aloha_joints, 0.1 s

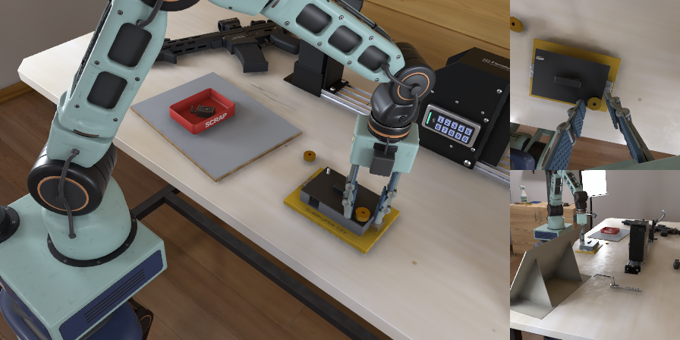R joints 51 23 9 101 -4 57 112, 380 -327 72, 0 1 -100, 48 -88 0, 41. Torso joints 382. Base. Camera -205 -543 697, 57 46 -68, 65 -76 4
[0.887, 0.395, 0.163, 1.764, -0.066, 0.990, 1.947, 0.30, 0.382, 0.000, 0.000, 0.000]

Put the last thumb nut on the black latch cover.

[0.884, 0.379, 0.162, 1.744, -0.061, 1.025, 1.945, 0.33, 0.382, 0.000, 0.000, 0.000]
